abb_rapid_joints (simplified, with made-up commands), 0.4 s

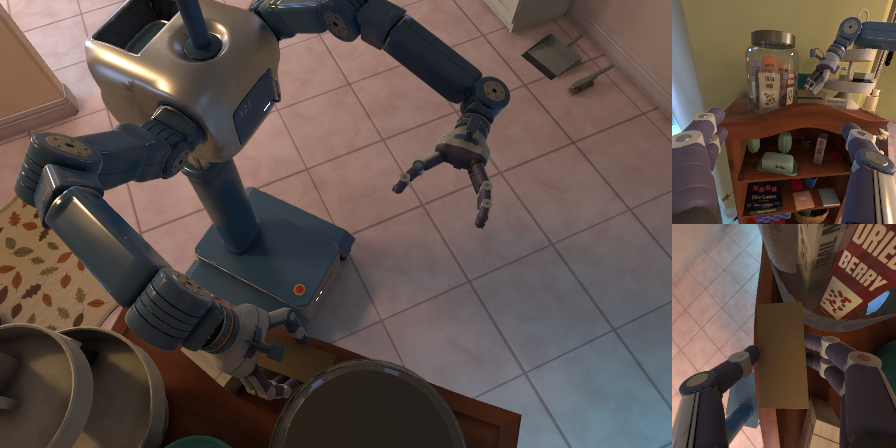R joints 168 39 67 -21 -71 66, 587 -482 110, 46 17 -87, 16 -98 -11, 46, tips 0 -34 145, 12 28 146, -12 29 146. L joints 129 -14 55 102 -79 -17, 677 -141 126, 5 -100 0, -100 -5 0, 126, tips 0 73 145, 12 -72 146, -12 -72 146. Torso joints 832. Camera 746 -569 833, -26 39 -89, 88 47 -5
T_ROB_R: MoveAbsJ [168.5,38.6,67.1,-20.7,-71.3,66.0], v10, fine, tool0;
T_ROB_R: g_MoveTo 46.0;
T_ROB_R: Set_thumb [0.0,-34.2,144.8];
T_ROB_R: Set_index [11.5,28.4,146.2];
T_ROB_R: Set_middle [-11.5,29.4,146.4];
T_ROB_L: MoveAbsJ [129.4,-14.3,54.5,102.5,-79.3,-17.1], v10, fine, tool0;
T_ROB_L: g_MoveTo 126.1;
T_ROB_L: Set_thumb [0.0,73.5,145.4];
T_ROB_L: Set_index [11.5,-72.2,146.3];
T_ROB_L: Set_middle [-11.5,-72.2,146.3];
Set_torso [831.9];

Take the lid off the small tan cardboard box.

T_ROB_R: MoveAbsJ [168.0,28.1,72.7,-15.4,-63.6,77.7], v200, fine, tool0;
T_ROB_R: g_MoveTo 31.1;
T_ROB_R: Set_thumb [0.0,-17.9,140.9];
T_ROB_R: Set_index [11.5,15.5,143.1];
T_ROB_R: Set_middle [-11.5,15.5,143.2];
T_ROB_L: MoveAbsJ [129.2,-14.3,54.1,102.4,-79.2,-16.9], v10, fine, tool0;
T_ROB_L: Set_index [11.5,-72.3,146.2];
T_ROB_L: Set_middle [-11.5,-72.3,146.2];
